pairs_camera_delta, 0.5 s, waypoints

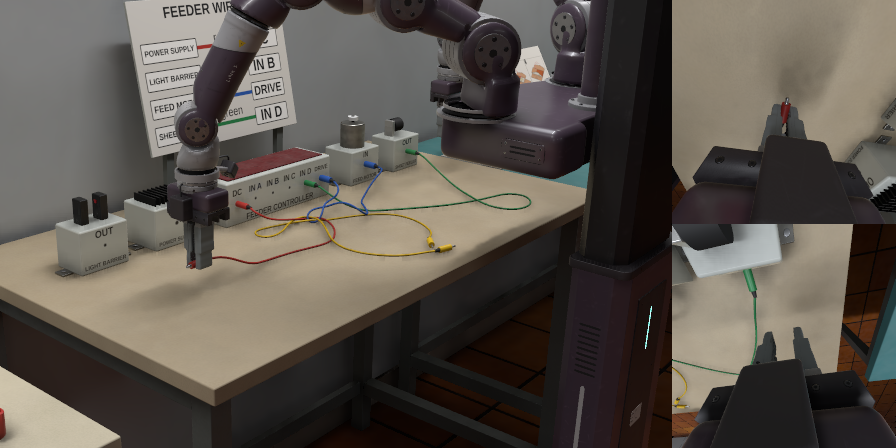R 262 -218 2182, -3 94 33, 63 -24 74, 28. L -222 57 1511, -2 94 33, -78 -23 59, 11. Base. Camera 613, 2 -94 -33

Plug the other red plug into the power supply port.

R: position x=+0 y=+0 z=+0 rotation rx=-0.1 ry=+0.0 rz=+0.0 | L: position x=+4 y=-32 z=+56 rotation rx=-0.7 ry=+33.9 rz=+11.9 grip=-10 | base forward=+0 left=+0 turn_left=+0.0
